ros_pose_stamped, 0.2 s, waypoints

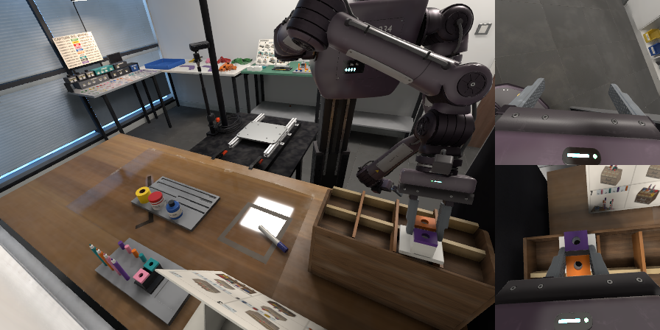R 588 22 1159, 49 -12 -86, -40 -91 -10, 36. L 18 272 723, -20 66 -72, 71 61 36, 110. Base. Camera 906 -270 1576, -79 -13 -60, -9 99 -10
right_pose: {position: {x: 0.5881, y: 0.0216, z: 1.1585}, orientation: {x: 0.942, y: -0.211, z: 0.262, w: 0.003}}
right_gripper: {position: 0.0357}
left_pose: {position: {x: 0.0178, y: 0.2717, z: 0.7231}, orientation: {x: -0.333, y: -0.866, z: -0.294, w: 0.230}}
left_gripper: {position: 0.1100}
base: {forward: 0.0000, left: 0.0000, turn_left: 0.000}

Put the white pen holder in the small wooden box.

right_pose: {position: {x: 0.5874, y: 0.0216, z: 1.1546}, orientation: {x: 0.942, y: -0.210, z: 0.262, w: 0.005}}
right_gripper: {position: 0.0257}
left_pose: {position: {x: 0.0179, y: 0.2714, z: 0.7231}, orientation: {x: -0.329, y: -0.869, z: -0.291, w: 0.228}}
base: {forward: -0.0002, left: 0.0001, turn_left: 0.000}
